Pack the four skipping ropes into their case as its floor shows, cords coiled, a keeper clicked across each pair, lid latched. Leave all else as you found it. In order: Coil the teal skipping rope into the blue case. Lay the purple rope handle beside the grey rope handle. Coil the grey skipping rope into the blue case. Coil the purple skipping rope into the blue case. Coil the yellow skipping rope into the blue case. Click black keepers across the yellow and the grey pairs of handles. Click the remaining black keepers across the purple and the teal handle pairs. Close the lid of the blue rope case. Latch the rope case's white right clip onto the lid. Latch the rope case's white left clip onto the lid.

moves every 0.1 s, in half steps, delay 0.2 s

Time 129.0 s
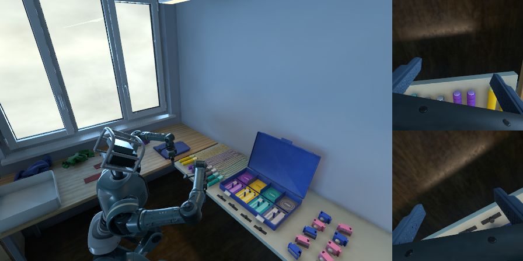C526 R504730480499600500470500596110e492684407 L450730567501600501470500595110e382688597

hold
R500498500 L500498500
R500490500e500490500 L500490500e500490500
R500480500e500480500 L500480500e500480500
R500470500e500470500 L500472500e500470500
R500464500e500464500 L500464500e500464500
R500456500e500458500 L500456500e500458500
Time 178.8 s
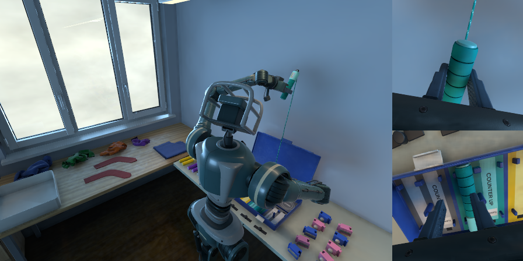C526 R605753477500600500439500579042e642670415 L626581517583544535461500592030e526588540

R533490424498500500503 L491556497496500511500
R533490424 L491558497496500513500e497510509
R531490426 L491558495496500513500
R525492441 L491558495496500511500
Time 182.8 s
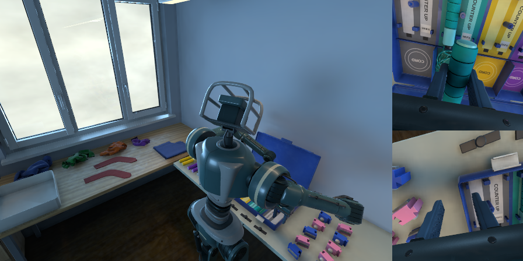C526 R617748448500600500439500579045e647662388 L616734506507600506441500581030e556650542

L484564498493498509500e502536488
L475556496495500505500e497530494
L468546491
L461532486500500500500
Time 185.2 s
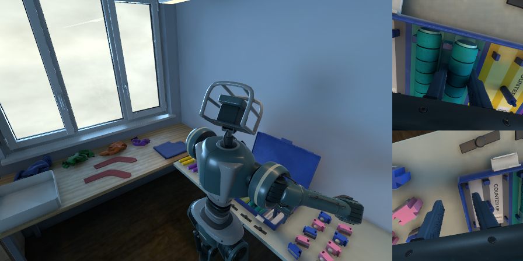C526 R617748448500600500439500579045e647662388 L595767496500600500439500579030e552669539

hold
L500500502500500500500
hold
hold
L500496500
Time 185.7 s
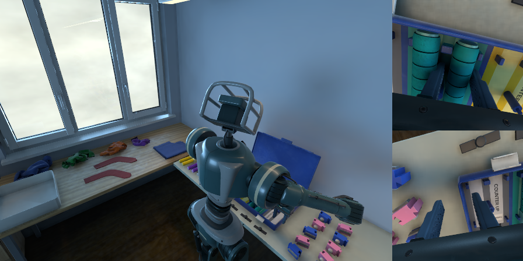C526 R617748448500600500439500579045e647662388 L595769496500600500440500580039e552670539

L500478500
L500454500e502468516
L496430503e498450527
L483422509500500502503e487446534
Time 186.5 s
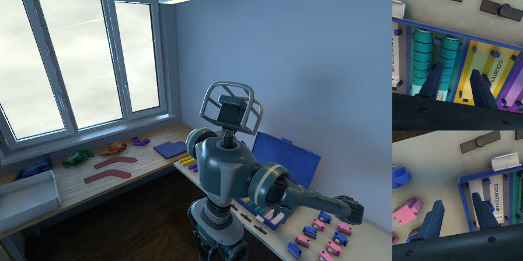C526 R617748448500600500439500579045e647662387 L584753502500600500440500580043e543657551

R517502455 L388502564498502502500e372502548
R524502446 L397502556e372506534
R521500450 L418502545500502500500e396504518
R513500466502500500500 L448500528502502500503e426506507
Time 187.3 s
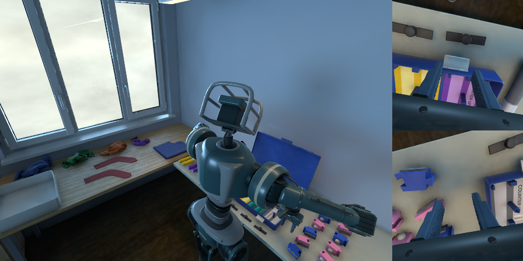C526 R622749435500600501439499579045e645658372 L553753520500600500442500582046e507657562

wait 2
B500501500
B500503500
B500507500
B500511500
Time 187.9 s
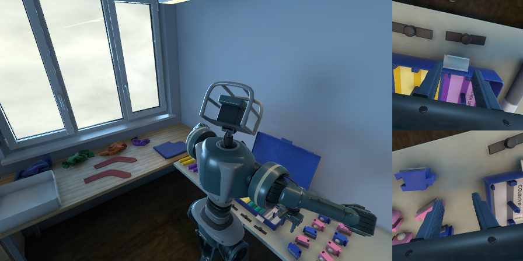C526 R622749435500600501439500579045e644658373 L553753520500600500442500582046e507657562

B500514500
B501517500
B501520500
B500523500
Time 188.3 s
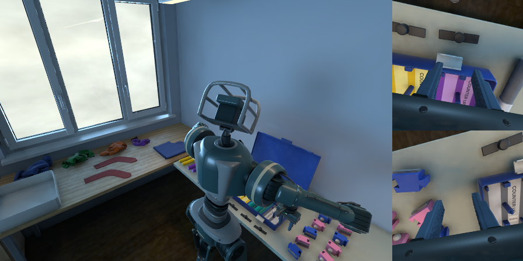C526 R619749439500600501439500579045e641658378 L550753524500600500442500582046e503657567

B500526500
B501529500
B501531500
B500533500
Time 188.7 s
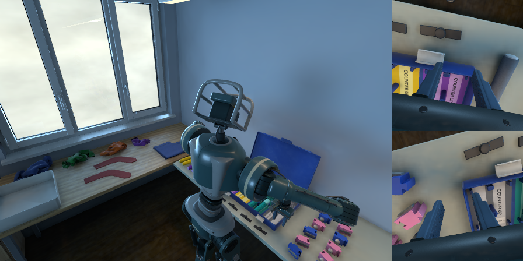C526 R613749447500600501439500579045e635658387 L544753532500600500442500582046e497657576

B500535500
B501536500
B501537500
B501538500
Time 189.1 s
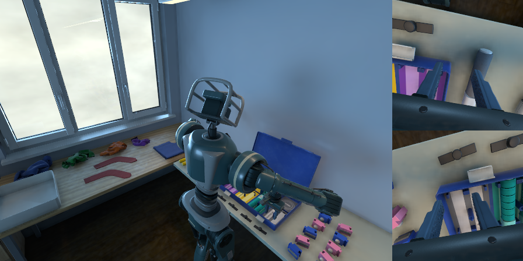C526 R604749459500600501439500579045e626658399 L535753544500600500442500582046e488657588

B501539500
B501539500
B501539500
B500539500
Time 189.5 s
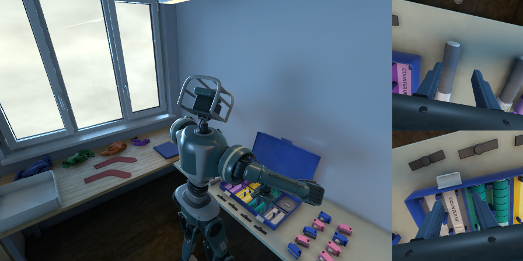C526 R595749473500600500439500579045e616658412 L525753558500600500442500582046e478657602

B500538500
B501536500
B501535499
B501533499
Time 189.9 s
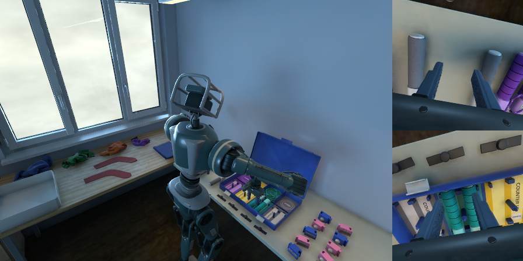C526 R585749486500600500439500579045e606658426 L515753571500600500442500582046e468657615

B500532500
B500530501
B501527500
B501524500
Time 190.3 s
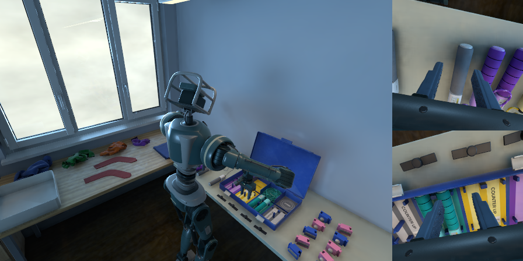C526 R576749498500600500439500579045e598658437 L507753583500600500442500582046e460657626

B500521500
B500518500
B500515500
B500512500
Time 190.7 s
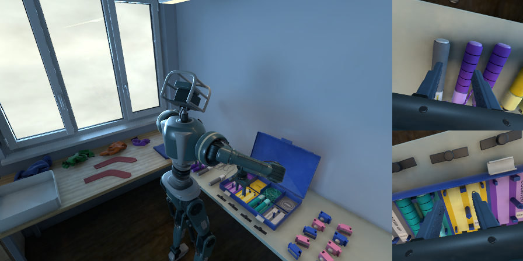C526 R570749506500600500439500579045e592658445 L501753591500600500442500582046e454657634

B500508500
B501505500
hold
hold
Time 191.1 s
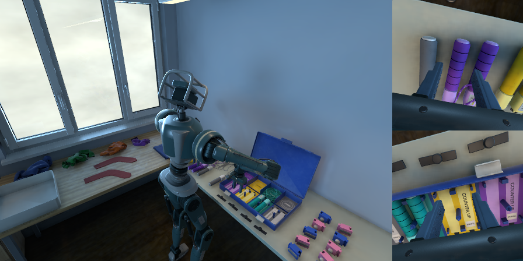C526 R567749510500600500439500579045e590658448 L498753595500600500442500582046e452657637

hold
hold
hold
L500518500
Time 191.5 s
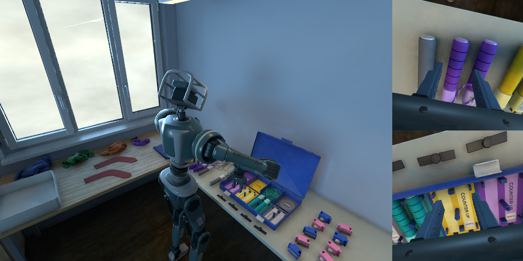C526 R568749510500600501439500579045e590658448 L498753595500600500442500582046e452657637

L498534498
L498544498
L500546498
L498546498
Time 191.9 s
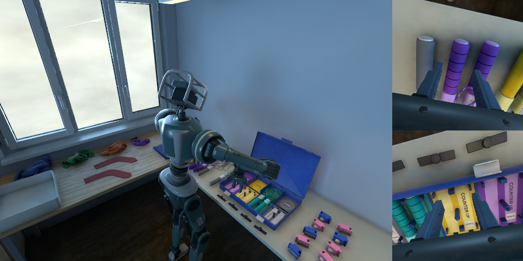C526 R567749510500600501439500579045e590658448 L498759595500600500442500582046e454660636

L500540498
L500534500
L500528500
L500516500
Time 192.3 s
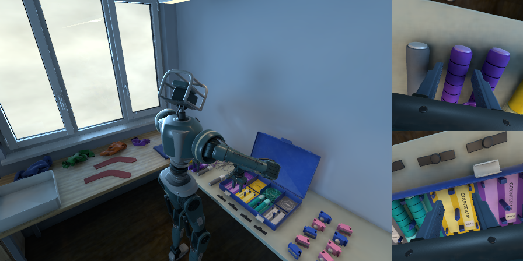C526 R567749510500600501439500579045e590658448 L498768594499600500442500582046e456666634

hold
hold
L500500500500500500460
L500500500500500500460
L500500500500500500460
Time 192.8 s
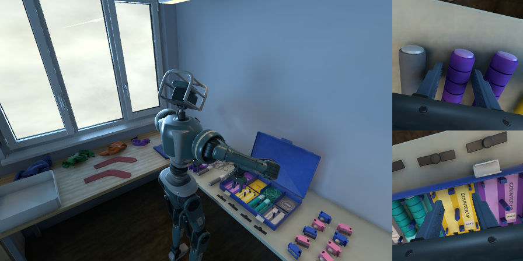C526 R567749510500600501439500579045e590658448 L498770594500600500442500582046e456667634

L500500500500500500464
hold
hold
hold
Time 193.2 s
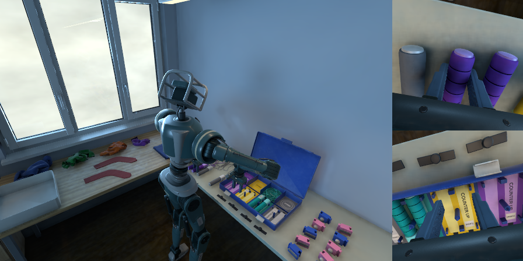C526 R567749510500600501439500579045e590658448 L498770594500600500442500582030e456667634

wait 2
L500498500e504494501
L498484500496500503500e505484505
L498464498492500511500
L497450496487500520500
L499440492482498525500
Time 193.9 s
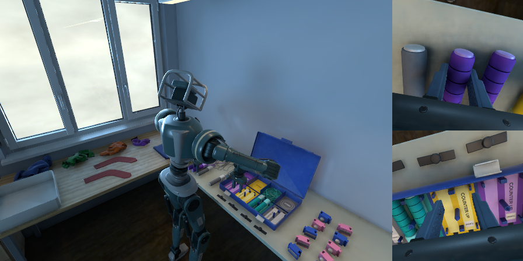C526 R567749510500600500439500579045e590658448 L498767594496600497442500582030e457664635

L498438488480498527500
L498442486478498530500
L500446484478498530500
L500448484477498532500
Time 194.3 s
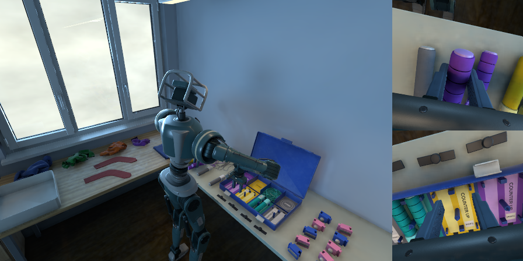C526 R567749510500600501439500579045e590658448 L497754592477596483441500581030e460657636

L503448483476496530500
L507452481478496530500
L514458474482498525500e541500490
L527464464489498518500e549500486
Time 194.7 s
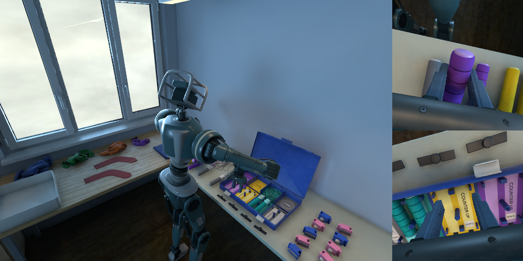C526 R567749510500600500439500579045e590658448 L498742588455582465439500580030e465656636

L543476453e552500484
L560490442502500498500e561506476
L568504443506500489500e562508472
L569514451511500482500
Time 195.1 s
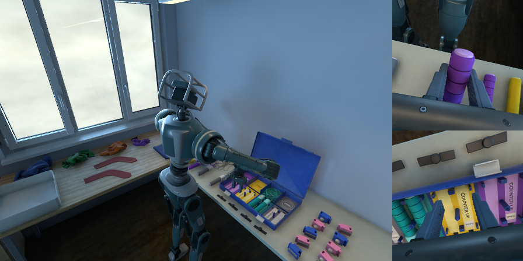C526 R567749510500600500439500579045e590658448 L507737579451579463439500579030e477656632

L569522465517500477500
L571526473520500473500
L571528477522500470500
L572530479523500468500
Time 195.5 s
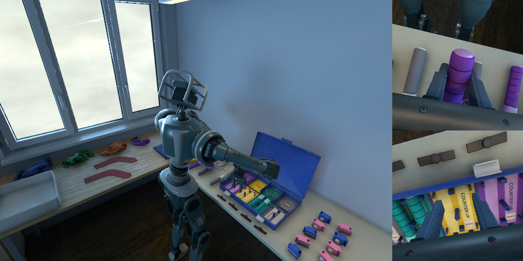C526 R567749510500600500439500579045e590658448 L522742570464589473439500579030e489657626

L570530479523500468500
L568528479524500470500e547496462
L562526472520498473500e548500456
L558524459515498477500
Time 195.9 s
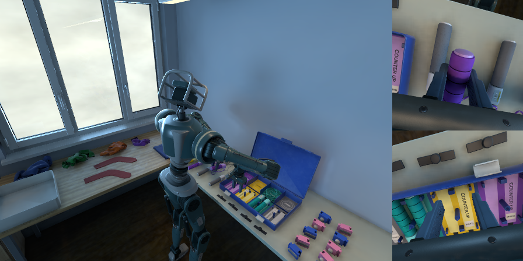C526 R567749510500600500439500579045e590658448 L537748565485598489439500579030e498658618

L542524443512498484500
L520522432510498488500
L489516431
L460510439501500496500e514512476
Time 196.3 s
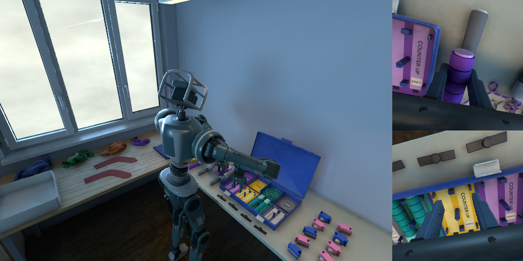C526 R568749510500600500439500579045e590658448 L546753554498600499438500578030e508661607

L448506451e510504484
L454504463e504508489
L470502474
L484502488
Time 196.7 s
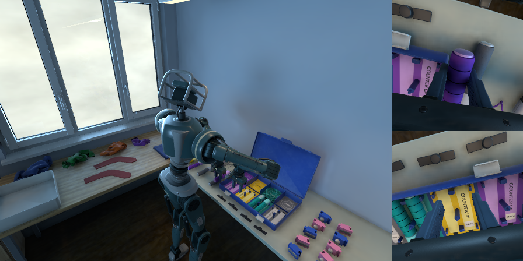C526 R567749510500600501439500579045e590658448 L537755543501600500438501578030e510663603

hold
hold
hold
L500512500
L500526500
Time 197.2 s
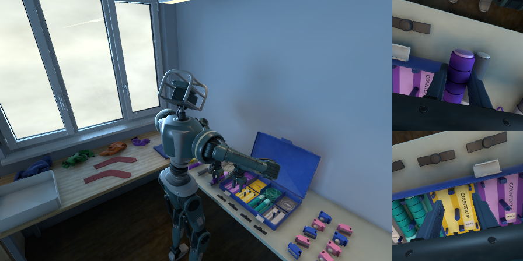C526 R567749510500600501439500579045e590658448 L535755541500600499438501578030e510664603

L500536500
L500538500502500500500
L500538500
L500536500
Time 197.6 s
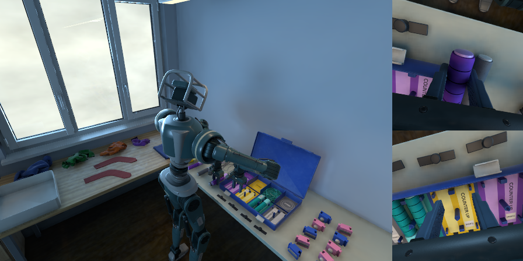C526 R567749510500600501439500579045e590658448 L535761541500600500438500578030e509669601

L500534502
L500530500500500500510e500514488
L500518500500500500507
hold
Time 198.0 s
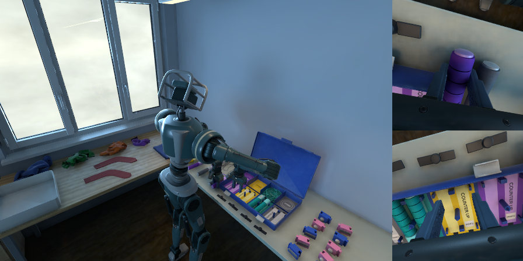C526 R567749510500600501439500579045e590658448 L535769542500600500438500578031e508673598

hold
hold
L500500500
L500496500
L500480500
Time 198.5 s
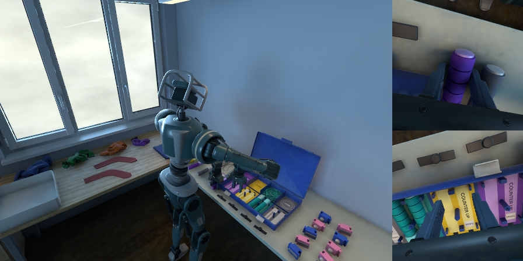C526 R567749510500600501439500579045e590658448 L535770541500600500438500578037e509673598

R498500502 L500458500
R488502514 L498438502
R474504530 L494426511e503450530
R458508553 L472442543e486450551
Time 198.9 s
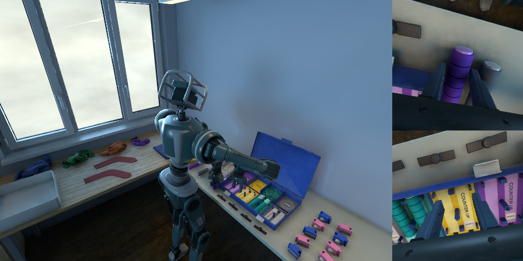C526 R566749511500600501439499579045e590659449 L535762542500600500438500578037e509669601

R442510572500500500497 L451468576e461458573
R432510585 L436482599e438464586
R429510588500502500497 L431486606e424462587
R428512586 L429488604500502502500e404478584
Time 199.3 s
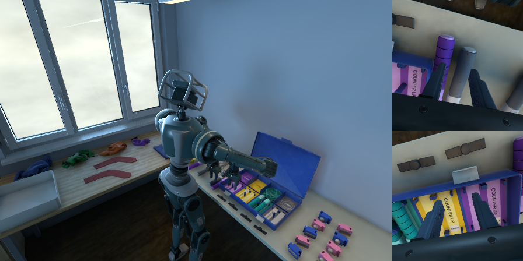C526 R555751526500600500439500579042e591666467 L526753556500600500438500578037e501659615

R430512586 L431488604e377494582
R432510585 L433488601e363502570
R437508578 L440488594e370494552
R452506558 L452492570e406490531
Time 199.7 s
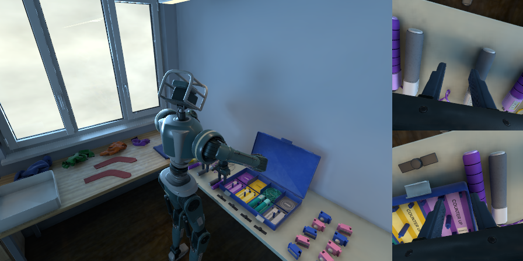C526 R542753542500600500440500580041e585674489 L513750576500600500439500579037e476656632

R469504537500500502497 L469496545500502500500e442486517
R486504516 L485498523
R497502505
hold
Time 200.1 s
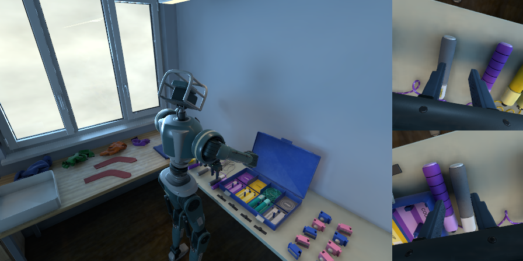C526 R533755553500600500440500580038e579678499 L504749589500600500439500580037e461653637

hold
hold
hold
R500516500500502498500
R500534502
